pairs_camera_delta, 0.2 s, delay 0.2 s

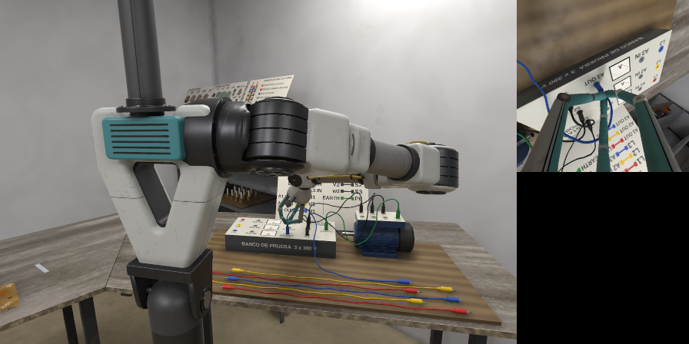R 113 191 1153, -18 74 65, -40 -66 63, 0, tips 0 2 196, 4 5 201, -4 5 201. Base. Camera 1461, -3 -98 -21

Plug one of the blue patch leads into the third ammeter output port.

position x=+3 y=-10 z=-10 rotation rx=-0.2 ry=+0.0 rz=-0.1 grip=+15 thumb thumb_x=+0 thumb_y=-17 thumb_z=+3 index index_x=+10 index_y=+3 index_z=-2 middle middle_x=-10 middle_y=+4 middle_z=-2 | base forward=+0 left=+0 turn_left=+0.0
